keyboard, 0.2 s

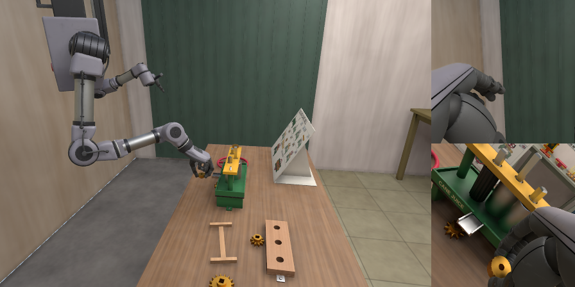R -62 509 963, 1 100 0, 99 -1 11, 21, tips 15 28 124, 22 65 125, 5 64 125, -12 42 56, -28 39 51. L -377 258 1756, 33 65 68, 49 50 -71, 96, tips 15 12 123, 26 -105 124, 5 -106 125, -16 -106 122, -40 -102 103. Base. Camera 1429, 0 36 93, 100 0 0

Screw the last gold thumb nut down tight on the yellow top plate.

R> d17 r38 s9 x15
